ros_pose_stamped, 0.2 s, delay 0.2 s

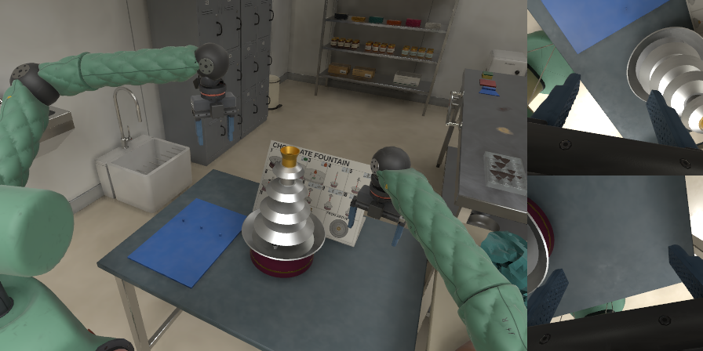R 709 -444 272, 0 0 -100, -12 -99 0, 110. L 661 15 455, 0 0 -100, 74 -67 0, 73. Base. Camera -51 -490 885, 76 37 -54, 46 -89 3
right_pose: {position: {x: 0.7092, y: -0.4442, z: 0.2723}, orientation: {x: -0.998, y: 0.058, z: -0.001, w: 0.002}}
right_gripper: {position: 0.1098}
left_pose: {position: {x: 0.6607, y: 0.0154, z: 0.4545}, orientation: {x: 0.913, y: 0.407, z: 0.002, w: 0.001}}
left_gripper: {position: 0.0731}
base: {forward: 0.0000, left: 0.0000, turn_left: 0.000}

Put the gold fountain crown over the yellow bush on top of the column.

finished: true
